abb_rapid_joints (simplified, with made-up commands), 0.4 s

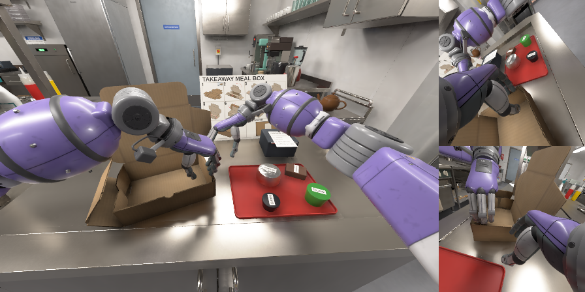R joints 110 36 -68 60 122 -85 -45, 571 -128 977, -31 22 -92, 27 95 14, 55, tips 15 12 124, 21 82 126, 4 82 125, -13 83 121. L joints 114 30 -75 105 88 -65 -8, 479 -48 988, 9 -1 -100, -15 99 -2, 33, tips 15 -22 124, 21 -70 125, 4 -71 125, -12 -71 122. Torso joints 376. Base. Head -14 34. Camera 187 -21 1274, 80 -20 -56, -25 -97 0
T_ROB_R: MoveAbsJ [109.8,35.9,-68.4,60.2,122.2,-84.8,-45.4], v10, fine, tool0;
T_ROB_R: g_MoveTo 54.8;
T_ROB_R: Set_thumb [15.1,12.0,124.4];
T_ROB_R: Set_index [21.4,81.7,125.6];
T_ROB_R: Set_middle [3.8,81.9,125.1];
T_ROB_R: Set_ring [-12.9,82.6,121.4];
T_ROB_L: MoveAbsJ [114.3,29.5,-74.7,105.4,88.0,-64.8,-8.1], v10, fine, tool0;
T_ROB_L: g_MoveTo 33.1;
T_ROB_L: Set_thumb [14.7,-22.4,124.2];
T_ROB_L: Set_index [21.2,-69.8,124.8];
T_ROB_L: Set_middle [3.9,-71.3,125.1];
T_ROB_L: Set_ring [-12.5,-71.5,121.8];
Set_torso [376.3];
Set_base [0.0,0.0,0.0];
Set_head [-14.3,34.3];

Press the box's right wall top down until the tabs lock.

T_ROB_R: MoveAbsJ [107.5,33.4,-69.6,49.6,128.0,-82.1,-38.8], v150, fine, tool0;
T_ROB_R: g_MoveTo 55.0;
T_ROB_R: Set_thumb [15.1,11.8,124.4];
T_ROB_R: Set_index [21.4,81.9,125.6];
T_ROB_R: Set_middle [3.7,81.9,125.0];
T_ROB_R: Set_ring [-12.8,82.8,121.4];
T_ROB_L: MoveAbsJ [114.0,29.1,-75.6,105.0,87.4,-65.2,-8.3], v20, fine, tool0;
T_ROB_L: g_MoveTo 37.1;
T_ROB_L: Set_thumb [14.9,-22.1,124.0];
T_ROB_L: Set_index [21.2,-77.9,126.8];
T_ROB_L: Set_middle [3.9,-71.4,125.0];
T_ROB_L: Set_ring [-12.5,-71.6,121.8];
Set_torso [375.4];
